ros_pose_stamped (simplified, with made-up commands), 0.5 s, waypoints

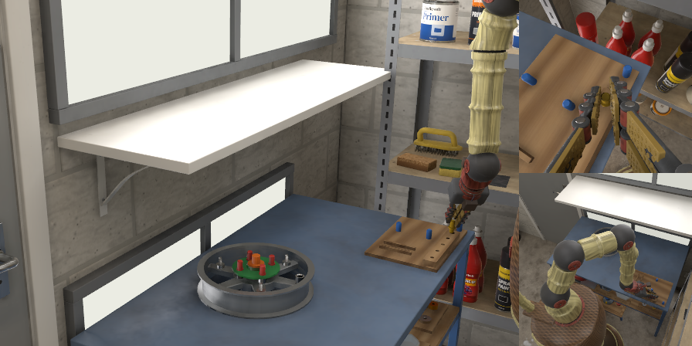R 370 -401 76, 26 -59 -76, -92 -39 -1, 12. Base. Camera 172 1495 819, 36 -87 -32, -92 -39 2
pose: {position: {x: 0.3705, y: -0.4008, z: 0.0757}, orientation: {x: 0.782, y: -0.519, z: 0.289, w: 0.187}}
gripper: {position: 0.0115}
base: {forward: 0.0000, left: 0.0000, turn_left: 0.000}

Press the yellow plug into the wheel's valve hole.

pose: {position: {x: 0.4613, y: -0.2436, z: 0.1202}, orientation: {x: 0.840, y: -0.416, z: 0.313, w: 0.150}}
gripper: {position: 0.0072}
base: {forward: 0.0000, left: 0.0002, turn_left: 0.000}
